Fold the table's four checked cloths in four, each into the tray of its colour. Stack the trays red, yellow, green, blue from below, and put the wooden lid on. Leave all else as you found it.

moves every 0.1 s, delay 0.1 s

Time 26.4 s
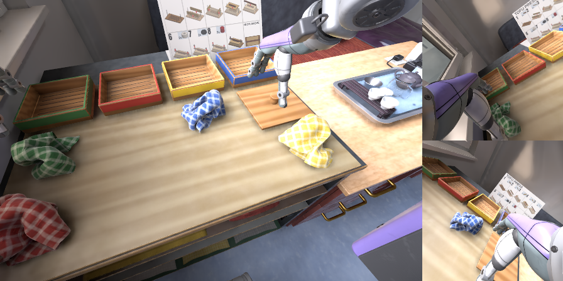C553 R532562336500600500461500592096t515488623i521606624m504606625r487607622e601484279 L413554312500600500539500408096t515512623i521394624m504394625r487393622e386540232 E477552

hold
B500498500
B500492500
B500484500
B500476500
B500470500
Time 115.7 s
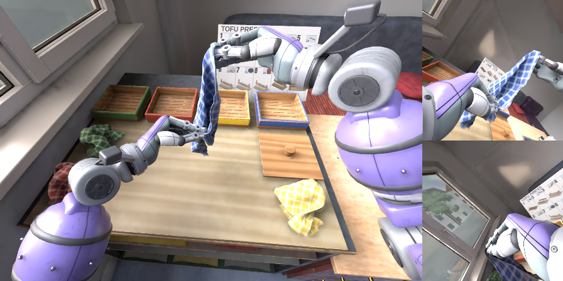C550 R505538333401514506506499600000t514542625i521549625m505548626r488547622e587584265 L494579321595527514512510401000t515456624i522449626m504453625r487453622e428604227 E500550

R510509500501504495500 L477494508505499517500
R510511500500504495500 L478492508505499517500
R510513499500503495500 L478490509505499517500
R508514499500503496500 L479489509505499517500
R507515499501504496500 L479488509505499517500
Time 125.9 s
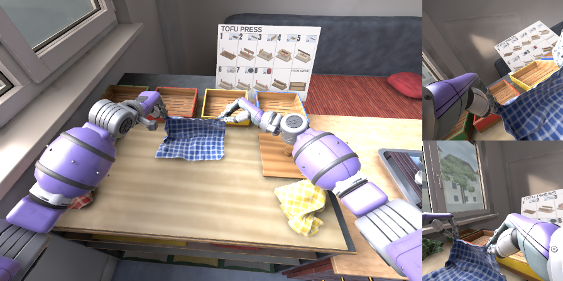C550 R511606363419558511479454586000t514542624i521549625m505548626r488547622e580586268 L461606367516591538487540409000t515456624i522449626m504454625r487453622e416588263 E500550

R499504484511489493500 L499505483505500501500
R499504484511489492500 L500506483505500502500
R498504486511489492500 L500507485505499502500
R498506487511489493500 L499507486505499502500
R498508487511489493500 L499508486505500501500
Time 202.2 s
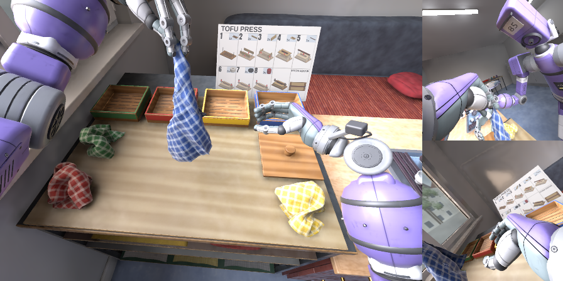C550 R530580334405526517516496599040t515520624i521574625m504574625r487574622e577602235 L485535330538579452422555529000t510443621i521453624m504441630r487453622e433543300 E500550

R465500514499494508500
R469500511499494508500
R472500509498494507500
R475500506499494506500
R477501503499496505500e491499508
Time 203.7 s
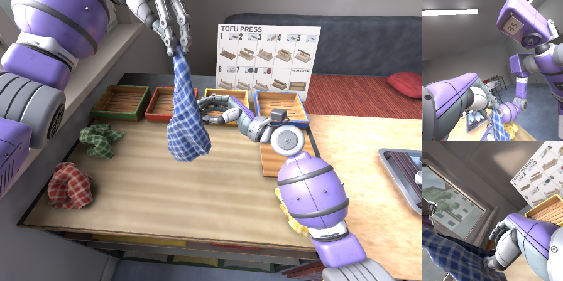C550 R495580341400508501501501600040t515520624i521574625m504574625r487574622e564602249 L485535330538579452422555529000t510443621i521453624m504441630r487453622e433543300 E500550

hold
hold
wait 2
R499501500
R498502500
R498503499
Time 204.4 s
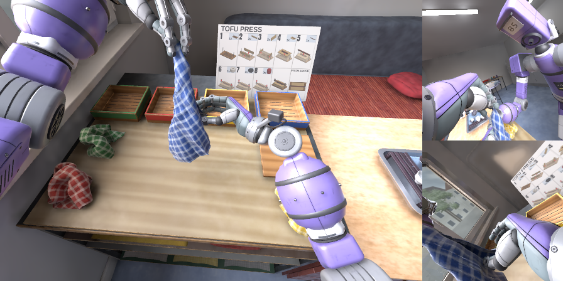C550 R494580341400508501501501600040t515520624i521574625m504574625r487574622e563602249 L485535330538579452422555529000t510443621i521453624m504441630r487453622e433543300 E500550

R498503499
hold
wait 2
Rt500502500i500497500m500498500r500497500
Rt500505500i500495500m500495500r500495500
Ri500495500r500495500
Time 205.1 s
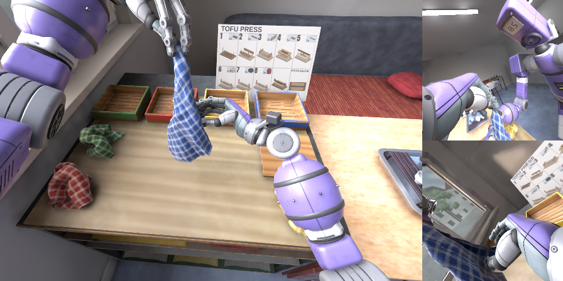C550 R493581341400508501501501600038t515520624i521573625m504573625r487573622e563603249 L485535330538579452422555529000t510443621i521453624m504441630r487453622e433543300 E500550

Ri500495500m500495500r500495500
Rt500503500i500495500m500495500r500495500
Rt500503500i500495500m500495500r500495500
Ri500495500m500495500r500495500
Rt500503500i500495500m500495500r500495500
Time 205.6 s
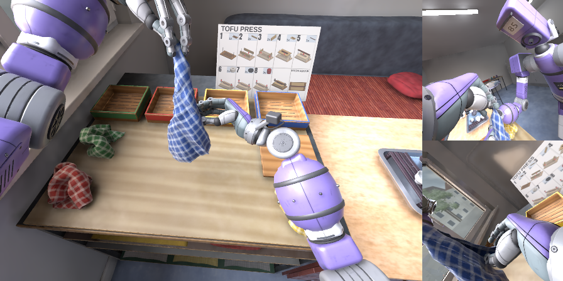C550 R493581341400508501501501600024t515526624i521565625m504565625r487565622e563603249 L485535330538579452422555529000t510443621i521453624m504441630r487453622e433543300 E500550

Rt500503500i500495500m500495500r500495500
Rt500503500i500495500m500495500r500495500
Rt500504500i500495500m500495500r500495500
Rt500504500i500494500m500495500r500495500
Rt500504500i500494500m500495500r500494500
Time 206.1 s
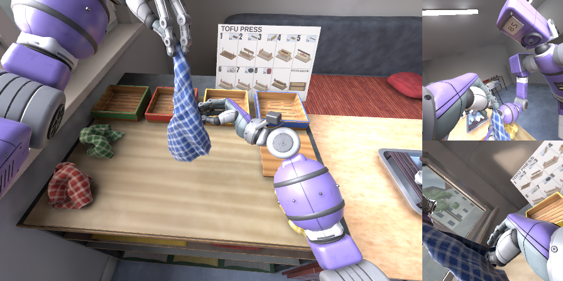C550 R493581341400508501501501600014t515530624i521558626m504558625r487558622e563603249 L485535330538579452422555529000t510443621i521453624m504441630r487453622e433543300 E500550

Rt500504500i500494500m500495500r500494500
Rt500504500m500495500
Rt500504500
Rt499504500i500498499m500497500
Rt499504500i500495499m500495500r500496500
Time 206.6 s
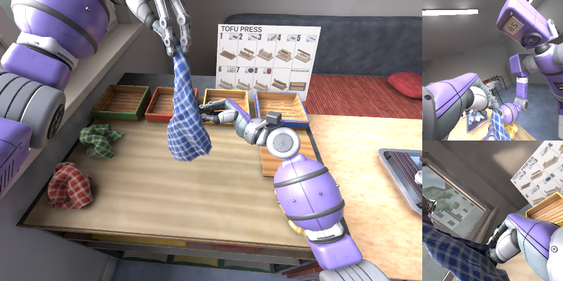C550 R493581341400508501501501600000t516536624i521551626m504551625r487551622e563603249 L485535330538579452422555529000t510443621i521453624m504441630r487453622e433543300 E500550

Rt500505500
Rt500505500
Rt500507500
Rt501510497i499496499m501496498
Rt503526489i498486494m501492495
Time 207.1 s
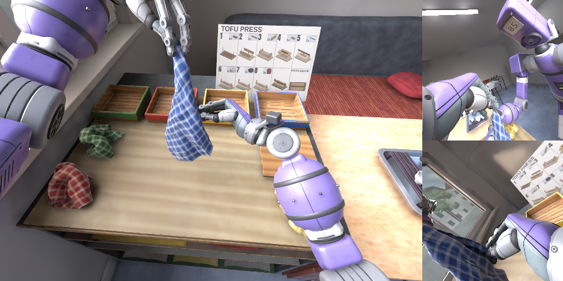C550 R493581341400508501501501600000t514538626i521550625m504548626r487547622e563603249 L485535330538579452422555529000t510443621i521453624m504441630r487453622e433543300 E500550

Rt506540477i497477488m502487492
Rt507544473i497474486m502486491
Rt507542474m502487492
Rt507541475
R502499500501500498500 L499501500500498499500
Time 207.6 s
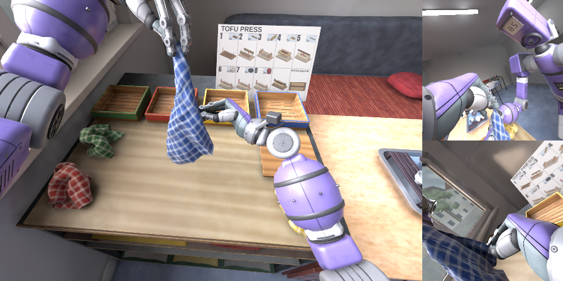C550 R493581341400508501501501600000t515541624i521549625m503547625r487547622e563603249 L485535330538579452422555529000t510443621i521453624m504441630r487453622e433543300 E500550

R506498500501501494500 L496503500501497498500e488503496
R510495500502502490500t506541475 L492507501501495497500e481506493
R514492499503503486500 L490509501501492497500e477510490
R515490499503504484500 L489511501501491496500
R515488499503504483500 L488510501501491495500
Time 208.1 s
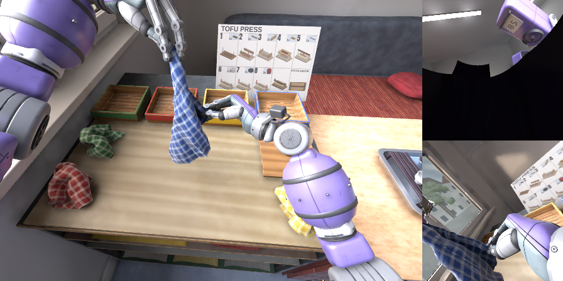C550 R498579341403524505504497600000t515541624i522549625m504547625r487547622e567601250 L482538331545578457422558523000t510443621i521453624m504441630r487453622e426546298 E500550

R513488500503504483500 L488511501501491495500
R512487500503504483500 L488511501501491495500
R509485499503504483500 L489511500501491495500
R508484499504504483500 L489511499501491495500
R506484499504504483500 L489511499501491496500
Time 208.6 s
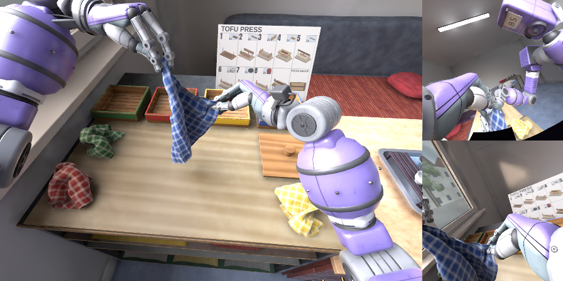C550 R504574341415551514510490599000t515541624i522549625m504547625r487547622e572597255 L476544331558574467425565512000t510443621i521453624m504441630r487453622e417555291 E500550

R505483499503504483500 L489511499501491496500
R504481499503504483500 L489511499502491496500
R504480498503504483500 L489511499502492496500
R503478498503504483500 L490511499502492497500
R502475498503504482500 L490511499502491497500
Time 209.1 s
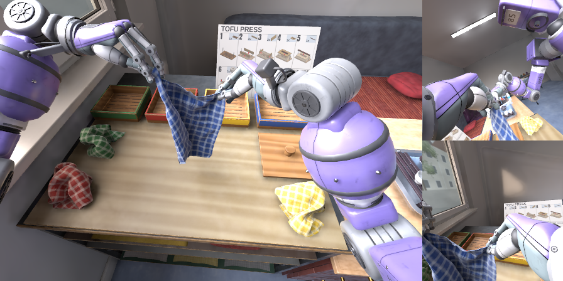C550 R508565340435573523513480597000t515542624i522550625m504547625r487547622e574590267 L471549331568571479428569503000t510443621i521453624m504440630r487453622e409563282 E500550

R501473498503504483500 L490511499502491496500
R500472497503504483500 L490512499502492496500
R499475497502503485500 L491510499502493497500
R499480498502502488500 L494508499502494498500
R499488499501502493500 L496505499501496498500
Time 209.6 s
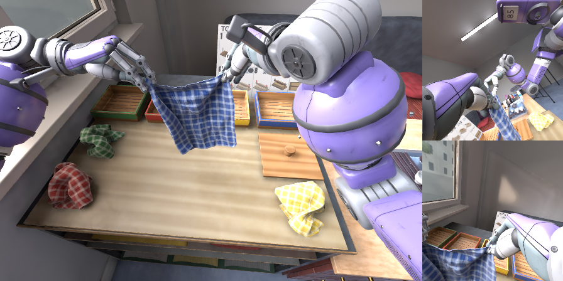C550 R509552339460587531513472595000t515542624i522550625m504547625r487547622e571577283 L467555331574567491432573495000t510443621i521454624m504440630r487453622e403569273 E500550

R500495500500501497500
hold
hold
hold
hold
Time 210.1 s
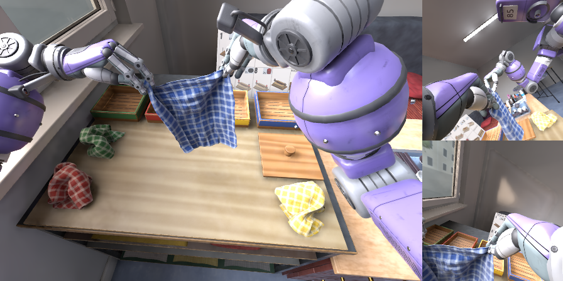C550 R509550339465588531513471595000t515542624i522550625m504547625r487547622e570573286 L466556331575566494433574494000t510443621i521454624m504440630r487453622e402570270 E500550

hold
hold
hold
hold
hold
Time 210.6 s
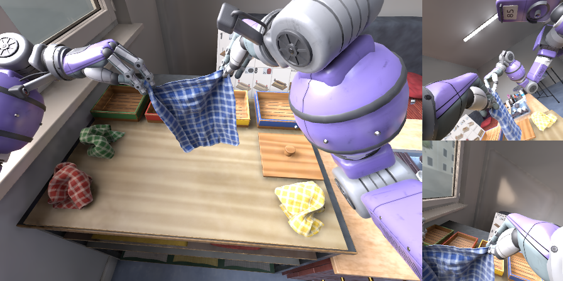C550 R509550339464588531513471595000t515542624i522550625m504547625r487547622e570573286 L466556331575566494433574494000t510443621i521454624m504440630r487453622e402570270 E500550

hold
hold
R500496500 L504504499500499499500
R499492500 L508509497499497498500
R499488500 L512515496498496497500
R498485500500500499500 L516517495497495497500
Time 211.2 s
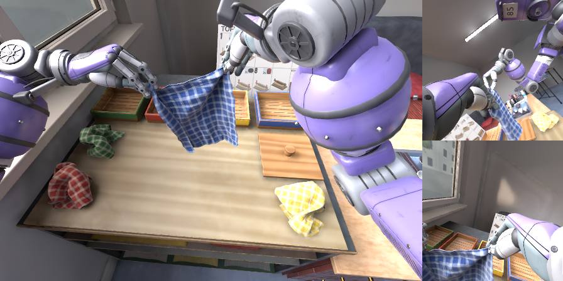C550 R509548339464588531513471595000t515542624i522550625m504547625r487547622e569572287 L468558331576565495435575492000t510443621i521454624m504440630r487453622e403572269 E500550

R498484500 L519518495497494496500
R499485500 L520518495497494496500
R499486500 L520516496497495496500
R499485500 L523515496497495497500
R499486500e501486507 L524514497497495497500
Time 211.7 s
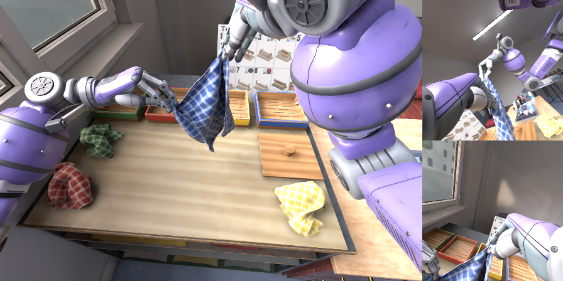C550 R508540339465588531512471595000t515542624i522550625m504547625r487547622e566566291 L478566328580560498441579482000t510443621i521454624m504440630r487453622e405580262 E500550

R499488500e505485506 L523513498497495497500
R500491500e506487505 L519510499497496497500
R500493500e505490504 L514507499498497498500
R500495500e504493502 L507504499
L502502499
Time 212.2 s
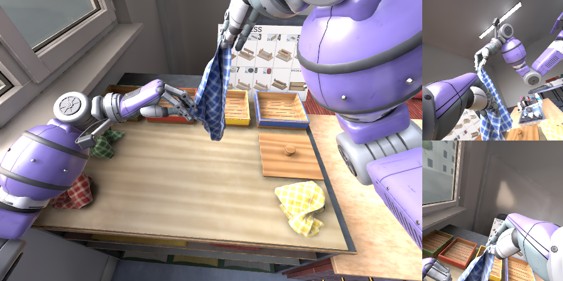C550 R508535339465588531512471595000t515542624i522550625m504547625r487547622e568560294 L488571327583556501446580474000t510443620i521454624m504440630r487453622e409586259 E500550

L500501500
hold
hold
Lt510474483i498515491m501522488r500498500
Lt507497497i500499499m500507495r499488501
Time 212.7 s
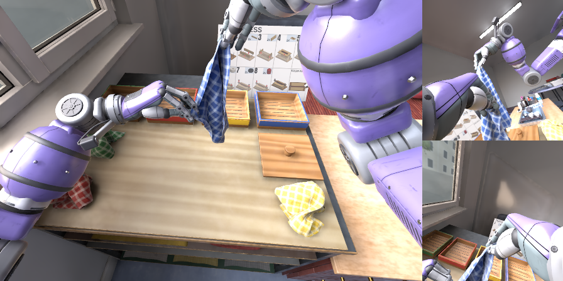C550 R508535339465588531512471595000t515542624i522550625m504547625r487547622e568559294 L488572327583556502446580474000t510443620i521454624m504440630r487453622e409587258 E500550

Lt505524504i500482502m499493497r499476502
Lt504532505i501479502m499488497r499478500
Lt507537505i499475502m500488497r501486499
Lt508540503i499475501m500491496r501494498
Lt503516500i499491500m500498497r501498499
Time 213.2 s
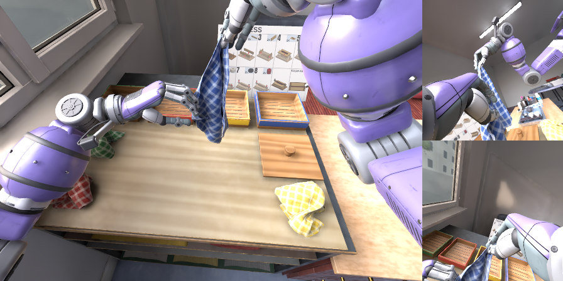C550 R508535339465588531512471595000t515542624i522550625m504547625r487547622e568559294 L488572327583556502446580474028t515472624i521431625m504427627r487429622e409587258 E500550

Lt499502500i500499500m500502499
Li500504501
Lt499495501
hold
hold
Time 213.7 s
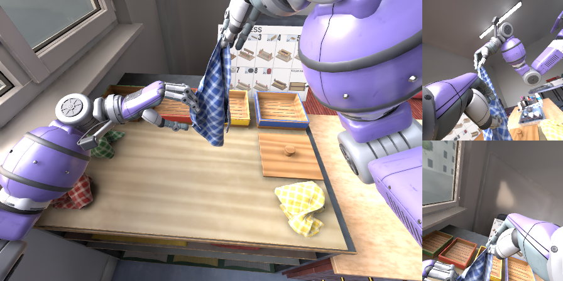C550 R508535339465588531512471595000t515542624i522550625m504547625r487547622e568559294 L488572327583556502446580474036t515479624i521428626m504428625r487428621e409587258 E500550

hold
hold
hold
L493499499
L484498499
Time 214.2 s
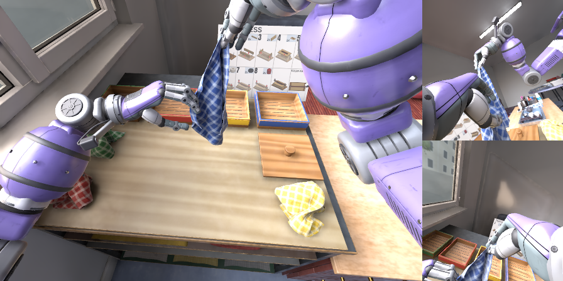C550 R508535339465588531512471595000t515542624i522550625m504547625r487547622e568559294 L488572327583556502446580474036t515479625i521428626m504428625r487428621e409586258 E500550

L475498498
L471498497t500498500i500502500m500502501r500501500
L473498497498499500500t500495499i500503499m500501500r500506500
L480498498496498499500t499498500i500502500m500502500r500501500
L489500499492495497500
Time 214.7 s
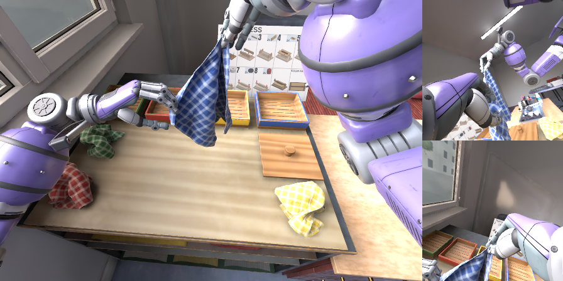C550 R508535339465588531512471595000t515542624i522550625m504547625r487547622e568559294 L476571326583556502446580472031t516476624i520430625m504429625r487431621e405585255 E500550

L494501500488493496500r500498500
L495501500486491495500t500501500
L495501500486491495500
L496502500486491495500
L497502500486491495500e489496485
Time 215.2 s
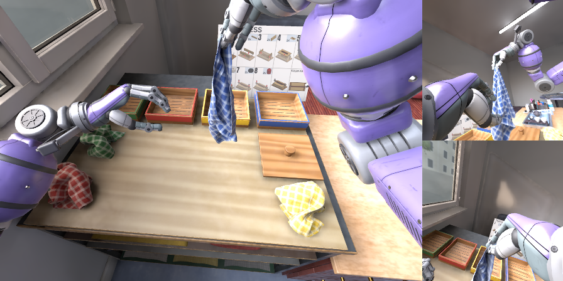C550 R508535339465588531512471595000t515542624i522550625m504547625r487547622e568559294 L472571326586550501458575449032t515477625i520430626m504430625r487429621e401585248 E500550

L497502500486491495500
L497502500486491495500
L497503500486490495500
L497503500486490495500
L498503499486491495500
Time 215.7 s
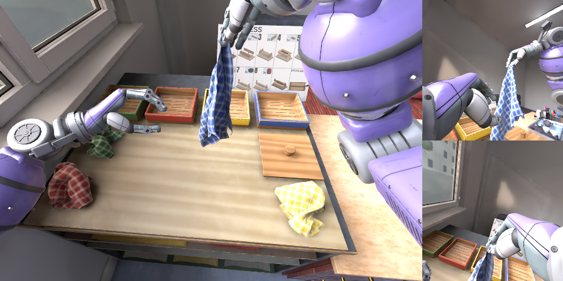C550 R508535339465588531512471595000t515542624i522550625m504547625r487547622e568559294 L471571326590544504473563427032t515477625i520430626m504430625r487429621e395582241 E500550

L498504500486491495500
L498505500486491495500
L498505500486491495500
L499505500486491495500
L499505501486491495500
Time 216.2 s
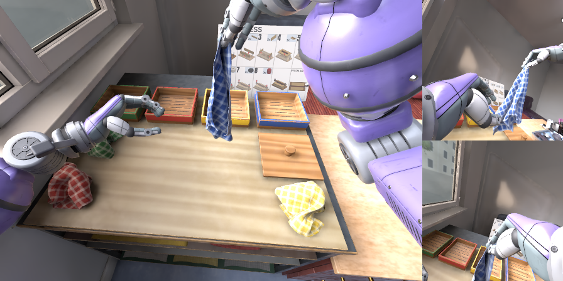C550 R508535339465588531512471595000t515542624i522550625m504547625r487547622e568559294 L470573326593537509493541409032t515477625i520430626m504430625r487429621e389574236 E500550

L500505501486491495500
L501506500486491495500
L500506500486492495500
L498506500487492496500e489457517
L497507500489492497500
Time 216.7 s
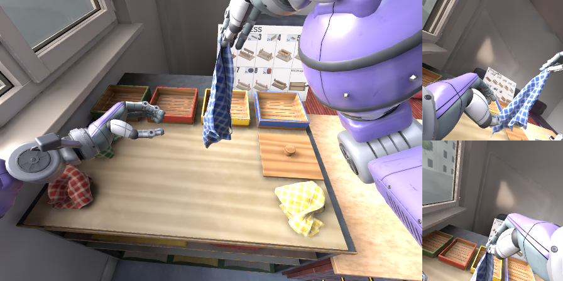C550 R508535339465588531512471595000t515542624i522550625m504547625r487547622e568559294 L470576327594531515510517402032t515477625i520430626m504430625r487429621e379555241 E500550

L498507500491494498500
L499505500494497498500
L500502500497499499500
L500501500
hold
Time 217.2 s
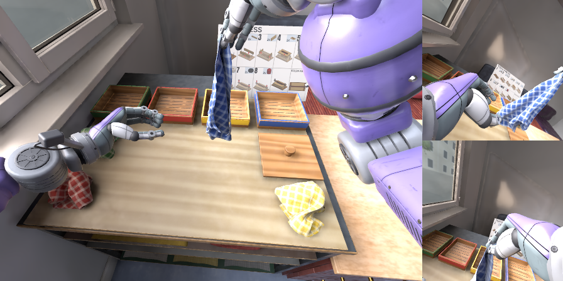C550 R508535339465588531512471595000t515542624i522550625m504547625r487547622e568559294 L469578327594530519518506402032t515477625i520430626m504430625r487429621e378547244 E500550

hold
hold
hold
hold
hold
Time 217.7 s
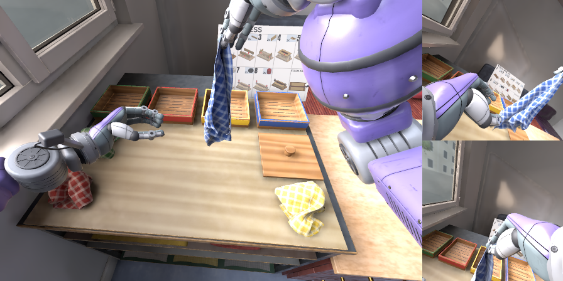C550 R508535339465588531512471595000t515542624i522550625m504547625r487547622e568559294 L469578327594530519518506402032t515477625i520430626m504430625r487429621e378547244 E500550

hold
hold
hold
hold
hold
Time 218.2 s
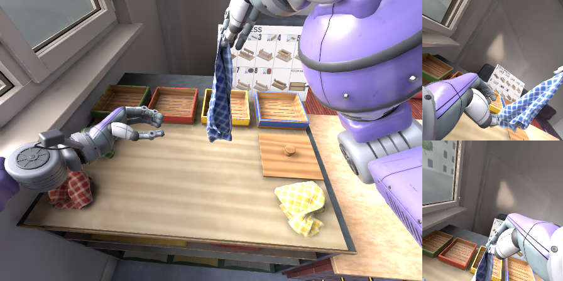C550 R508535339465588531512471595000t515542624i522550625m504547625r487547622e568559294 L469578327594530519518506402032t515477625i520430626m504430625r487429621e378547244 E500550

hold
hold
hold
hold
hold
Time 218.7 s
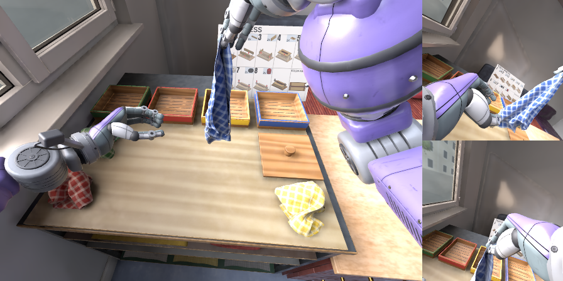C550 R508535339465588531512471595000t515542624i522550625m504547625r487547622e568559294 L469578327594530519518506402032t515477625i520430626m504430625r487429621e378547244 E500550

hold
hold
hold
hold
hold
hold
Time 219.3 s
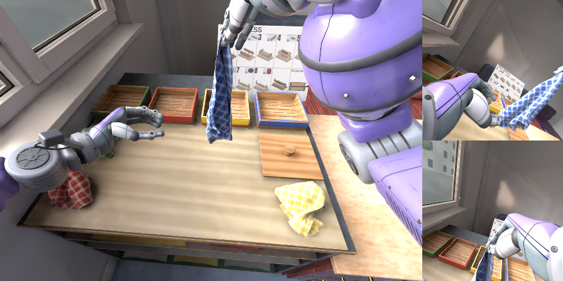C550 R508535339465588531512471595000t515542624i522550625m504547625r487547622e568559294 L469578327594530519518506402032t515477625i520430626m504430625r487429621e378547244 E500550

hold
hold
hold
R500500500500502500500
R499500501500505500500e503493502
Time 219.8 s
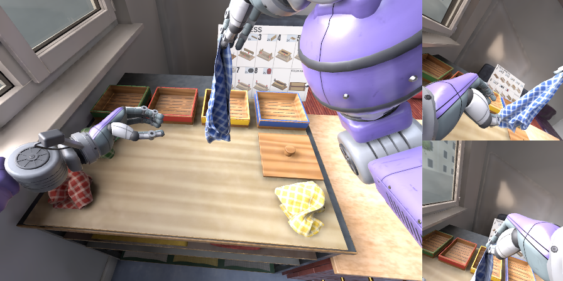C550 R508535339465588531513471595000t515542624i522550625m504547625r487547622e568559294 L469578327594530519518506402032t515477625i520430626m504430625r487429621e378547244 E500550

R498500502501508500500e504488504
R498500504501510500500
R498500504501511500500
R498500503501511499500e492492505
R498500503501511499500e500483505
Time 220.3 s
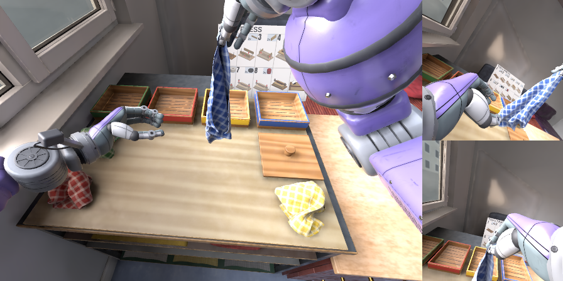C550 R507535341471588538527470591000t515542624i522550626m504547625r487547622e567555296 L469578327594530519518506402032t515477625i520430626m504430625r487429621e378547244 E500550

R497500503501511500500e509471506
R498499503501511500500e513462506
R498500503501511500500e511458505
R498499504501511500500e509456503
R498500504500511500500e503458502
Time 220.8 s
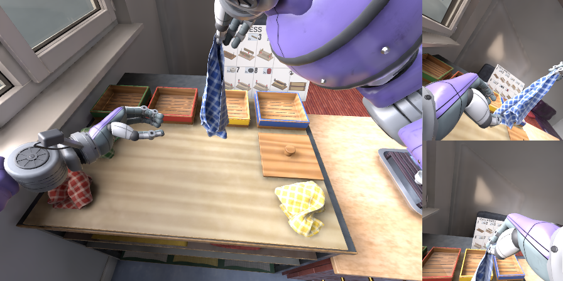C550 R506535343480587545545468583000t515542624i522550626m504547625r487547622e571540299 L469578327594530519518506402032t515477625i520430626m504430625r487429621e378547244 E500550

R498500503500511500500e499460501
R498501503501511500500e495461500
R498500503501511500500e492463499
R498499504501511500500e488466499
R498499504501512499500e485469498
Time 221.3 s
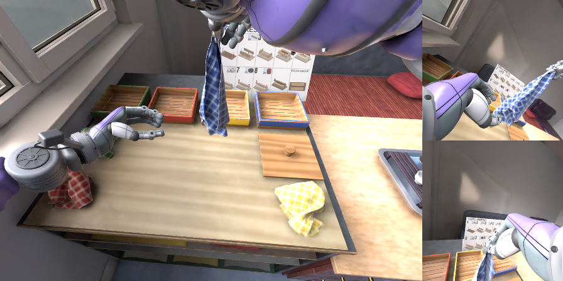C550 R506535345489586549560466572000t515542624i522550626m504547625r487547622e570520299 L469578327594530519518506402032t515477625i520430626m504430625r487429621e378547244 E500550

R497500504501511499500e483473498
R498500503500509500500e486480498
R499499502500506500500e491486498
R500500501500503500500
hold
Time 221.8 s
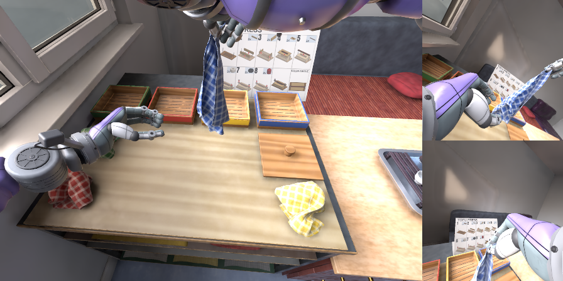C550 R505535347498586551570465562000t515542624i522550626m504547625r487547622e563507298 L469578327594530519518506402032t515477625i520430626m504430625r487429621e378547244 E500550

hold
hold
hold
hold
hold
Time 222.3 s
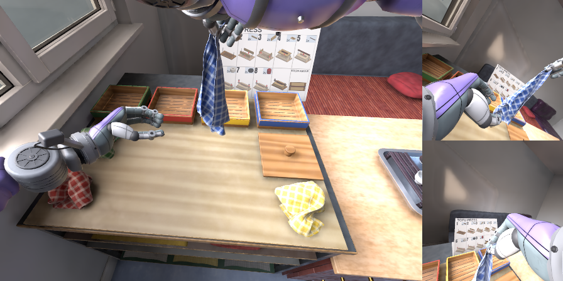C550 R505535347498586551571465562000t515542624i522550626m504547625r487547622e563507298 L469578327594530519518506402032t515477625i520430626m504430625r487429621e378547244 E500550

hold
hold
hold
hold
hold
